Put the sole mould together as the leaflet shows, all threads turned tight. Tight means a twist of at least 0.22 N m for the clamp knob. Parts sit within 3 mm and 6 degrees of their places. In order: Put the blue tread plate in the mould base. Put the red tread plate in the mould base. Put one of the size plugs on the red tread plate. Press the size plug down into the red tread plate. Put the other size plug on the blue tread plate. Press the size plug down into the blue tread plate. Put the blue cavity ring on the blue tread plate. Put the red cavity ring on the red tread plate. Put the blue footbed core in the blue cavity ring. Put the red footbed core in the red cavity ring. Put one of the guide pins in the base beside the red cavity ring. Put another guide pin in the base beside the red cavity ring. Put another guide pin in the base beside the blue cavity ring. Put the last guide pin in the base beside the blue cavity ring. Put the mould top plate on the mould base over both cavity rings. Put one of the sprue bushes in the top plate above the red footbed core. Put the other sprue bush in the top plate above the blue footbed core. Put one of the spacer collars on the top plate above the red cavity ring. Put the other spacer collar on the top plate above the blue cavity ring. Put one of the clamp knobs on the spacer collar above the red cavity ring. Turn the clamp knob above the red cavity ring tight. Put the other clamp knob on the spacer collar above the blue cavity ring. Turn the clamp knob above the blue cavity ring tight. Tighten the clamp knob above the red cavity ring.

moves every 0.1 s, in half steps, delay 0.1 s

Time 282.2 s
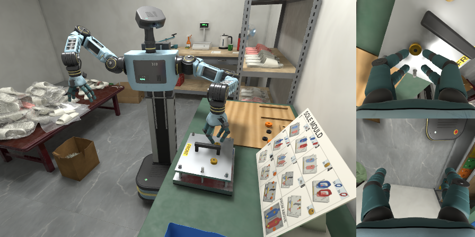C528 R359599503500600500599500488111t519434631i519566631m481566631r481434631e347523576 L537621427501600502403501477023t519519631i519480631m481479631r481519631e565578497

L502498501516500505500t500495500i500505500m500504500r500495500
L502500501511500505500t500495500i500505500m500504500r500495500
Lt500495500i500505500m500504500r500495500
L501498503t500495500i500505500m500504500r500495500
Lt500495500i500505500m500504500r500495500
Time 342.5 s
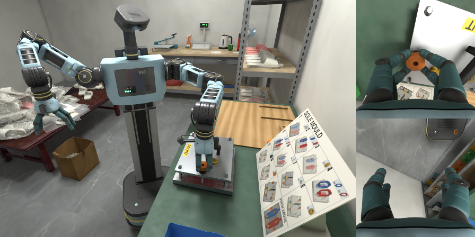C528 R366600424500600500597500524111t519434631i519566631m481566631r481434631e329523487 L518621384500600500504500600015t519515630i519484631m481485630r481516631e535568459

L500496503500442500500t499506500i500493500m500494500r500506500
L500498503500406500500t499507500i500493500m500493500r500507500
L500498503500378500500r500505500
L502500503500364500500i500498500r500502500
L502500503500360500500t500501501m500499501
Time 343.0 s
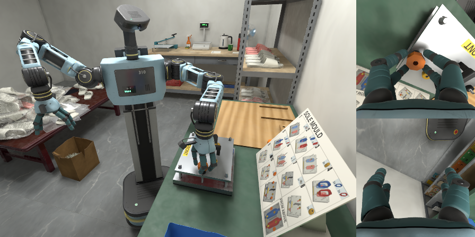C528 R366600424500600500597500524111t519434631i519566631m481566631r481434631e329523487 L518621384500600500462500592030t519523630i519476631m481477631r481523631e535568459

L502500503500358500500i500501500
L500498503500358500500
L500498503500358500500
L500498503500358500500
L500500503502358499500
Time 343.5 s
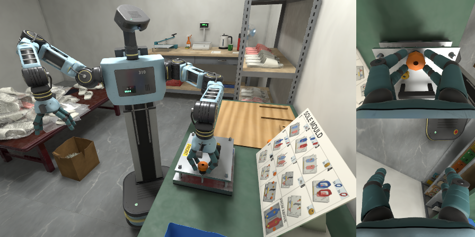C528 R366600424500600500597500524111t519434631i519566631m481566631r481434631e329523487 L518621384500600500402500521031t519524631i519476631m481476631r481524631e535569459

L501500502502358499500
L501500502500358500500
L500498503500358500500
L501498504500358500500
L501498504500358500500
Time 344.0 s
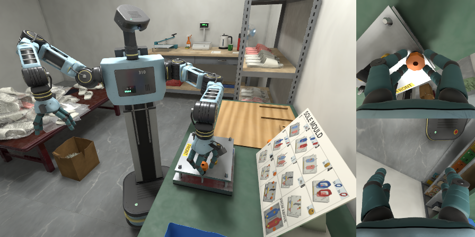C528 R366600424500600500597500524111t519434631i519566631m481566631r481434631e329523487 L518621384500600500427500432031t519524631i519477631m481476631r481524631e535570459

L500500503500356500500
L500500503502356499500
L501500502502358499500
L501498502502358499500
L501498502500358500500
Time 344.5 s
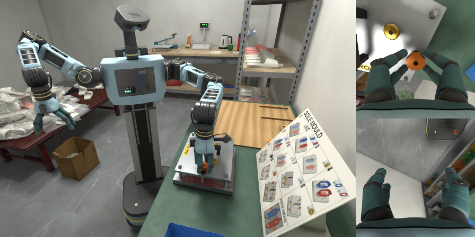C528 R366600424500600500597500524111t519434631i519566631m481566631r481434631e329523487 L518621384500600500506500400031t519524631i519477631m481476631r481524631e535570459

L500498503500358500500
L501498504500358500500
L500498503500358500500
L500500503500358500500
L500500503500358500500
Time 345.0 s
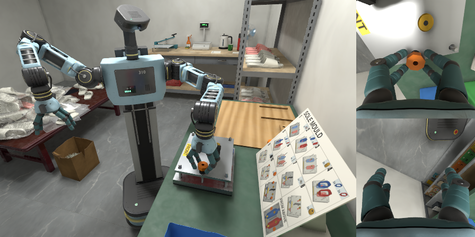C528 R366600424500600500597500524111t519434631i519566631m481566631r481434631e329523487 L518621384500600500590500457031t519524631i519477631m481476631r481523631e535571459

L500500503502358499500
L502498503502356499500
L502498503500364500500
L502498503500400500500
hold
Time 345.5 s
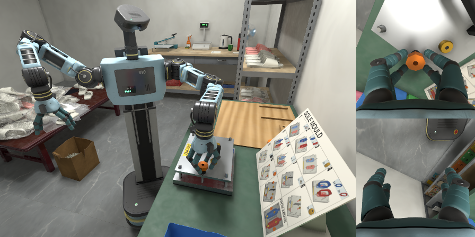C528 R366600424500600500597500524111t519434631i519566631m481566631r481434631e329523487 L518621384500600501586500550031t519524631i519477631m481476631r481523631e535572459

L500500503500476500500
hold
hold
hold
hold
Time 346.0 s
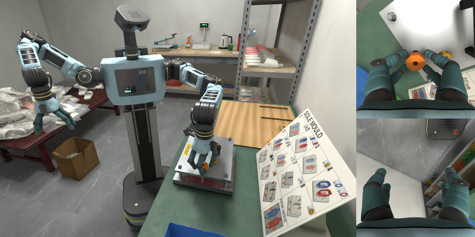C528 R366600424500600500597500524111t519434631i519566631m481566631r481434631e329523487 L518621384500600501571500570031t519524631i519477631m481476631r481523631e535572459

L501498502500506500500t500494500i500505500m500506500r500496501
L501498502500512500500
L501498502500516500500t500494500i500505500m500506500r500495500
L501498504498516501500t500494500i500505500m500506500r500494500
L501498504498514501500t500499500i500505500m500506500r500494500
L501498504500512500500i500503500m500501500r500494500
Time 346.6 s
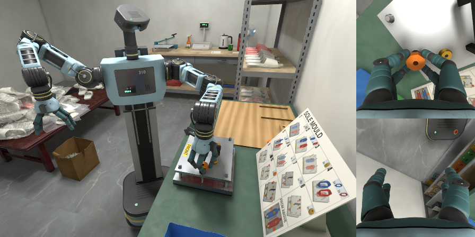C528 R366600424500600500597500524111t519434631i519566631m481566631r481434631e329523487 L518621384500600501576500565020t519518632i519481631m481482632r481519631e534572459

L501500502500512500500t500494498i500508497m500509497r500493497
L501500502500520500500t500486494i500519492m500520491r500482492
L500500503500556500500t500483493i500524489m500525488r500477489
L500498503500596500500
L500498503500630500500i500523489r500478489
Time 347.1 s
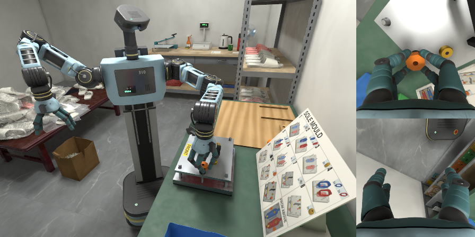C528 R366600424500600500597500524111t519434631i519566631m481566631r481434631e329523487 L518621384500600500584500554015t519515630i519484631m481485631r481516631e535572459

L500498503498644501500t499485494i500524488m500524488r500476488
L501498504498650501500t499483493i500527486m500527486r500473486
L501498504498652501500t499481491i500530484m500530483r500471484
L500498503500652500500i500530483r500470483
L500498503500652500500
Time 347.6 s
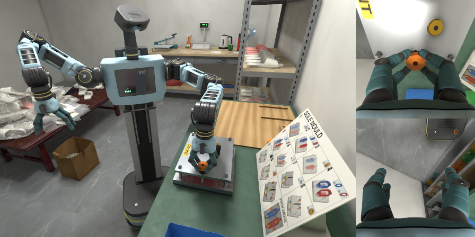C528 R366600424500600500597500524111t519434631i519566631m481566631r481434631e329523487 L518621384499600500594501465013t519514630i519484631m481486631r481515631e535571459

L500498503500652500500
L501498504498654501500
L501498504498654501500
L501498504498652501500
L502498503500652500500
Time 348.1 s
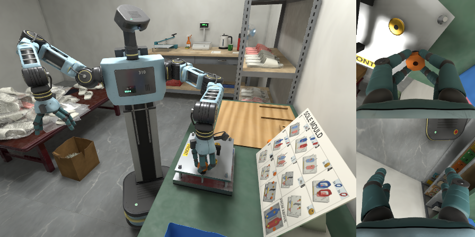C528 R366600424500600500597500524111t519434631i519566631m481566631r481434631e329523487 L518621384499600501517501401013t519514630i519485631m481486631r481515631e535570459

L501498502500652500500
L501498502498652501500
L501498504498652501500
L502498503498652501500
L502498503500652500500
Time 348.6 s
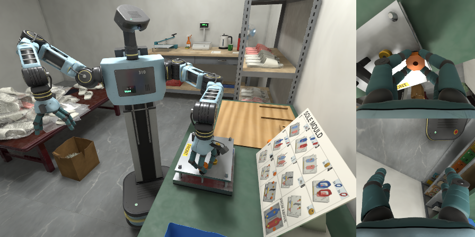C528 R366600424500600500597500524111t519434631i519566631m481566631r481434631e329523487 L518621384500600500424500435013t519514630i519485631m481486631r481515631e535570459

L502498503500654500500
L501498502500654500500
L501498502498654501500
L501498502500652503500
L502498503501652502500
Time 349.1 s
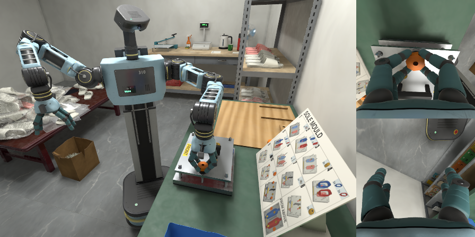C528 R366600424500600500597500524111t519434631i519566631m481566631r481434631e329523487 L518621384500600500406500533013t519514630i519485631m481486631r481515631e535569459

L501498502500652500500
L500498503500652500500
L500498503498644501500
L502498503500606500500
L502496503500562500500
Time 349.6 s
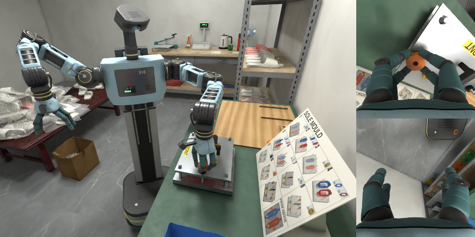C528 R366600424500600500597500524111t519434631i519566631m481566631r481434631e329523487 L518621384500600500480500598013t519514630i519485630m481486631r481515631e535569459

hold
hold
hold
hold
L500496503500494500500t499491496i500516493m500516493r500484493
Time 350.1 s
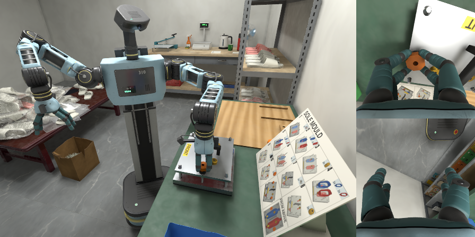C528 R366600424500600500597500524111t519434631i519566631m481566631r481434631e329523487 L518621384500600500507500600013t519514630i519485631m481486631r481515631e535568459

L500496503500488500500t499500500i500501500m500501500r500501500
L500496503500482500500t500502500i500498500m500498500r500502500
L500496503500474500500t500503500i500496500m500496500r500504500
L501498504500444500500t500506500i500493500m500493500r500506500
L500498503500408500500t500507500i500492500m500492499r500507500
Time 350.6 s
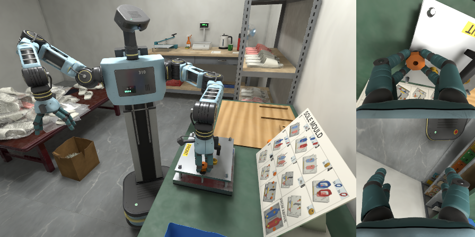C528 R366600424500600500597500524111t519434631i519566631m481566631r481434631e329523487 L518621384500600500497500600020t519517631i519481631m481482631r481519631e535568459

L500500503500378500500i500495500m500494499r500504500
L501500502500364500500i500498500m500498500
L501500502500360500500
L501500504500358500500i500501500
L501498504500358500500
